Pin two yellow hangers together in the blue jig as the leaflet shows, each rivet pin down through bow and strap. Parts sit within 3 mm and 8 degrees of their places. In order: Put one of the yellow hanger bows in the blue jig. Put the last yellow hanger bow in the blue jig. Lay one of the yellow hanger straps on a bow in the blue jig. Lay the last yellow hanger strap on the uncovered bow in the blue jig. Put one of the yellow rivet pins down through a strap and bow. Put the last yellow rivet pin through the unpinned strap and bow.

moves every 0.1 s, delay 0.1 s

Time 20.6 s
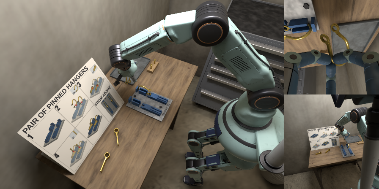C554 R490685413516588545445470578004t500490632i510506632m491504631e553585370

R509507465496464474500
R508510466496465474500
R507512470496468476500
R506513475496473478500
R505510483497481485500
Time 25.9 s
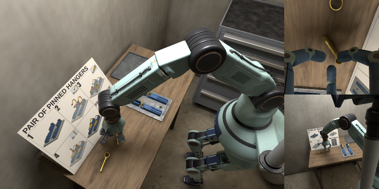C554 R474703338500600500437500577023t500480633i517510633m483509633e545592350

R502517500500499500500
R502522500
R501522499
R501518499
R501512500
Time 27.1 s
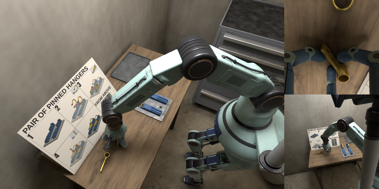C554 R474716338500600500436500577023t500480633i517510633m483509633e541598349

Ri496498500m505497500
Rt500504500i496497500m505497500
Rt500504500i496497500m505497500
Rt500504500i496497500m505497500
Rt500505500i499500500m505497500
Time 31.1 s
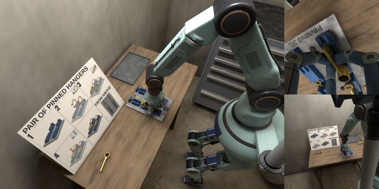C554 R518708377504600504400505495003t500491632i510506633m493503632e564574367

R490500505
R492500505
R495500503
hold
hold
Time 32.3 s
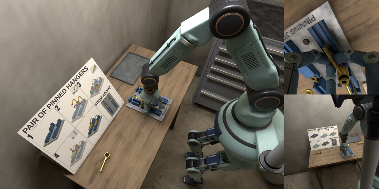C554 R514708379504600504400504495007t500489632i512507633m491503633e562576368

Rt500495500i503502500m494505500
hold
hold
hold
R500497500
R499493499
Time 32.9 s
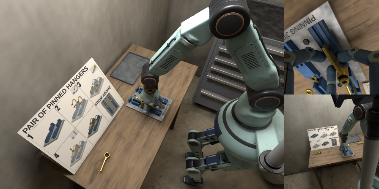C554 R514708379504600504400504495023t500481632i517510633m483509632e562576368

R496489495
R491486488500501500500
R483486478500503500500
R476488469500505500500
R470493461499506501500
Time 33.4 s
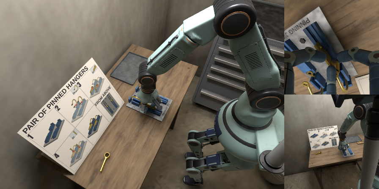C554 R509702374504600504400504498023t500481632i517510633m483510632e563574365

R466496454499506501500
R463499451499506501500
R463500452499506502500
R463501452499507502500
R463501452499507502500
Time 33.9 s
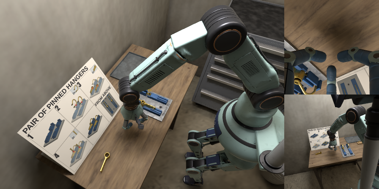C554 R491700350503600503400503509023t500481632i517510633m483510632e555581355

R463501452498506502500
R463501452498506502500
R465502454499506501500
R466504454499506501500
R470505461498506502500
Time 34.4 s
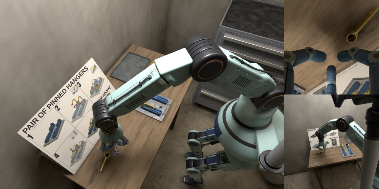C554 R471700324502600502402501521023t500481632i517510633m483510632e543596343

R476506469499505502500
R484505480
R491504488499501501500
R496502495
hold
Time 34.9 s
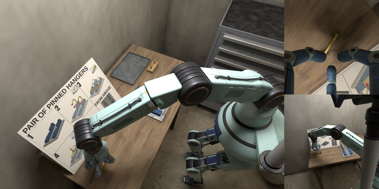C554 R459703309500600500404500528023t500481632i517510633m483510632e537611335

hold
R501504500
R501509500
R502517499500501500500
R502522499
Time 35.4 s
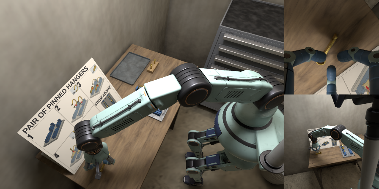C554 R459705309500600500404500528023t500481632i517510633m483510632e537612334

R502522499
R501518500
R501511501
R500506501
R500503500
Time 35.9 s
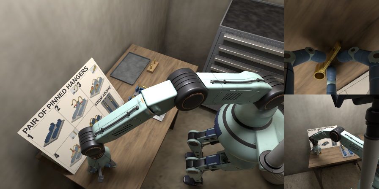C554 R460715309500600500404500529023t500481632i517510633m483510632e535616334

hold
hold
hold
Rt500505500i496497500m504498500
hold
Rt500505500i495497500m504498500
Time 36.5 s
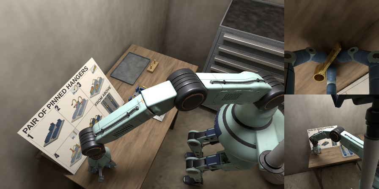C554 R460716309500600500404500529019t500483632i515509633m485509632e535617334

Rt500504500i495498500m504498500
Rt500504500i495498500m504498500
Rt500504500i495497500m504498500
Rt500499500i495497500m504497500
Ri495497499m500499500
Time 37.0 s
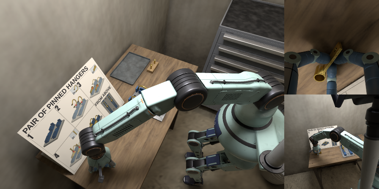C554 R460715309500600500404500529007t500489633i509506634m490506633e535617334

Rt500501499i499498498m500499499
Rt500506497i497497496m504498497
Rt500509495i494495494m508495494
Rt500510494i491494492m510494492
Ri492493493m508494494
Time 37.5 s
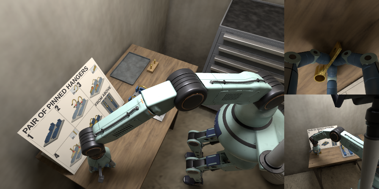C554 R460716309500600500404500529002t500489632i506505632m493505631e535617334

R500498500i491493492m508494493
R500495500t500508495
R502491502500499500500
R506485505500497500500
R513478510500494500500
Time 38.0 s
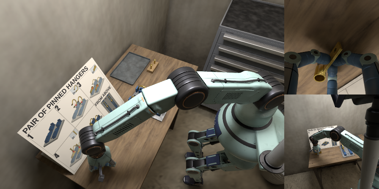C554 R461713309500600500404500528002t500489632i505505632m493506631e536615334

R521474517500490500500
R529473526500485500500
R535477533500482499500
R539482539501480499500
R540488542501479499500
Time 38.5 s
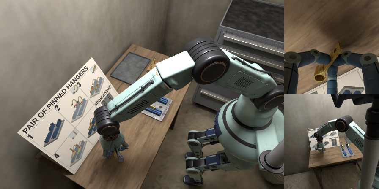C554 R475700322499600500400499503002t500489632i505505632m493506631e545594342

R540493545500479499500
R539497548500479499500
R539499550501479499500
R538500549501479499500
R538500548500479499500
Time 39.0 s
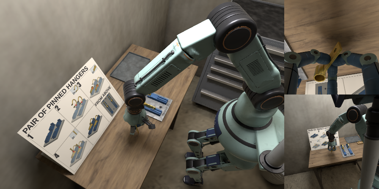C554 R497698347499600500407499464002t500489632i505505632m493505631e559577354

R538499548500479499500
R539499549501479500500
R539500549501479500500
R537502548501479499500
R532504545501480499500
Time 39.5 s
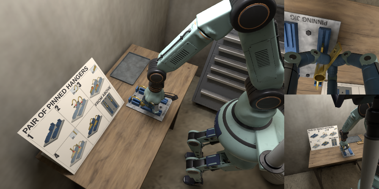C554 R519698373499600499428499431002t500489632i505505632m493505631e572568364

R524508540501482499500
R516512533501484500500
R508513524501488500500
R502512515501492499500
R499508508
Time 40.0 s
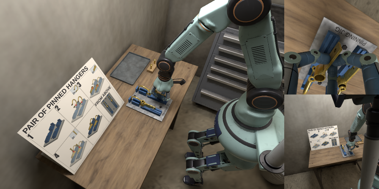C554 R528703391500600499451499413002t500489632i505505632m493505631e574568372

R499504503501499500500
hold
hold
R499501501498500501500
R499503501497499502500
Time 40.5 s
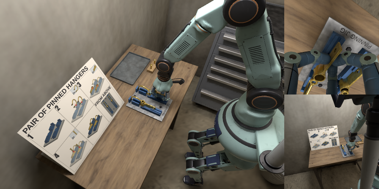C554 R528705392500600500453500412002t500489632i505505632m493505631e572569373

R499506501496499502500
R499507501496499502500
R496506503
R493505504499500501500
R490503505
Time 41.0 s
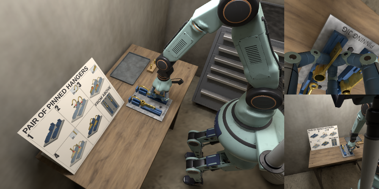C554 R527708393497600494454493411002t500489632i505505632m493505631e570571376

R490500506
R491499505
R494500503
R496500501
hold
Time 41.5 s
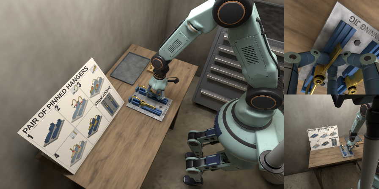C554 R522708395496600494454493411002t500489632i505505632m493505631e568573378

hold
hold
Rt500504498i496496497m504497497
Rt500501500i499500500m501500500
Rt500498500i502501500m498501500
Rt500496500i504502500m496502500
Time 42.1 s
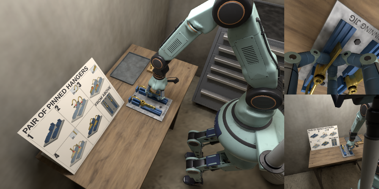C554 R522708395496600494454493411003t500489633i506506632m493506632e568573378

Rt500491500i509504500m493504500
Rt500492499i509504500m493503500
Rt500496500m494502501
Ri504501500
hold
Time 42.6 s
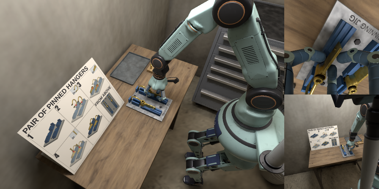C554 R522708395496600494454493411021t500480633i515510632m485509632e568573378

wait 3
R500497500t500498499i502501500m497501500
R500493501
R500487505500501500500t500498500m498501500
R499481511500503500500
R498477521501506499500
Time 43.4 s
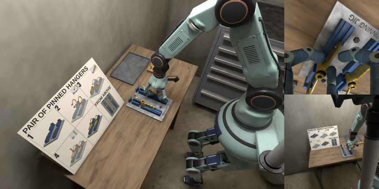C554 R522705396496600494454493412026t500479632i518511632m482510632e570572377

R498478531501509498500
R497482543501513498500
R496488551501515498500
R495493555502515498500
R495498556502515499500
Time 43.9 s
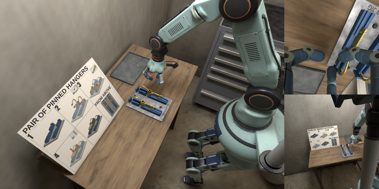C554 R521695415498600496437495422027t500478633i518511632m482511632e573571382

R495501555502515499500
R496503552502514499500
R496505544502512499500
R497506534502509499500
R498506523502506500500
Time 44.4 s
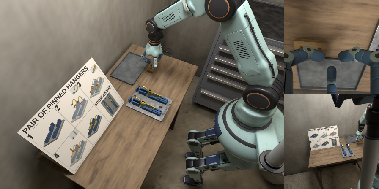C554 R519695443500600498419499441027t500478633i518511632m482511632e569580396

R499504514501504500500
R499502506
hold
hold
hold
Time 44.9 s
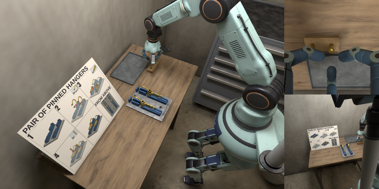C554 R518697451500600500415500447027t500478633i518511632m482511632e567584400

R500503500
R500508500
R499514500
R499517500
R499516500
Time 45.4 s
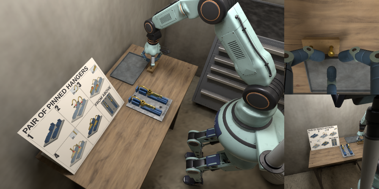C554 R518701451500600500415500447027t500478633i518511632m482511632e566585401

R500514500
R499509501
R500505500
R500502500
R500501500
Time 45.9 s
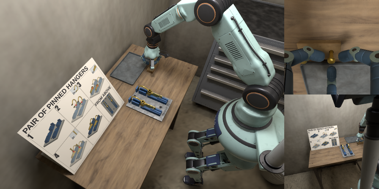C554 R518707451500600500415500447027t500478633i518511632m482511632e564588402

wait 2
Rt500506500i496497500m504498500
hold
Rm504498500
Rt500504500i496498500m504497500
Rt500504500i496498500m504497500
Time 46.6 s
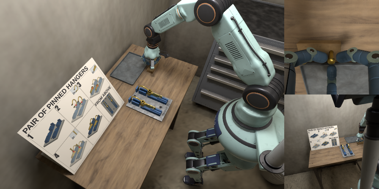C554 R518707451500600500415500447018t500484633i515509632m485509633e564589403

Rt500504500i496498500m504497500
Rt500504500i496497500m504498500
Rt500500499i499500500m501500500
Rt500501498i497498497m503498497
Rt500503497i496497496m505497496
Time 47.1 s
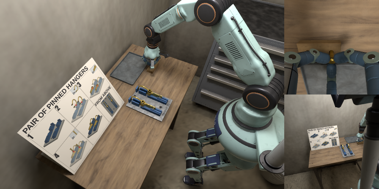C554 R518707451500600500415500447009t500488633i511507633m489506633e564588403

Rm504498497
Rt500503499
hold
hold
R500497500
R500493500
